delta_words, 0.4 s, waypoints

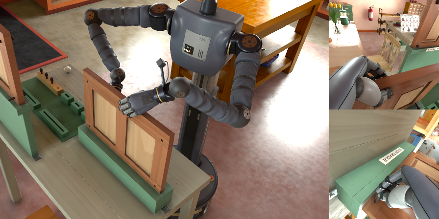R -179 1083 1176, -65 37 -66, 76 31 -57, 0, tips 17 46 124, 25 54 126, 6 50 125, -10 43 57, -22 41 52. L -62 813 974, -49 70 51, 76 6 64, 18, tips 16 -31 124, 20 -65 126, 4 -64 124, -13 -62 122, -27 -61 109. Base. Camera 1194, 6 65 76, 100 -10 0

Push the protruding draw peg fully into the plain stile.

R left 11 up 7 near 6 tipnear 1 cw 1 tipleft 1t499509497i497491497m500496498r500500500l500500500 L up 1 away 1 tipaway 0 close 15t504468486i500519494m500510495r501505498l501502500
